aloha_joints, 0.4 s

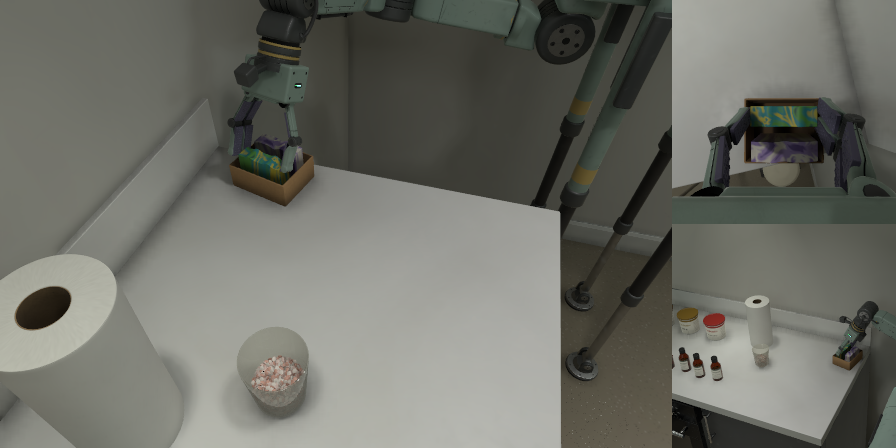R joints -9 99 -72 72 -89 83 5, 673 525 69, 10 43 -90, 97 -23 0, 81. Torso joints 593. Camera 367 1075 548, 22 -66 -72, -95 -30 -2
[-0.157, 1.728, -1.265, 1.249, -1.554, 1.457, 0.096, 0.68, 0.593]

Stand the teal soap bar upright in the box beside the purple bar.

[-0.157, 1.726, -1.266, 1.251, -1.555, 1.455, 0.096, 0.80, 0.593]
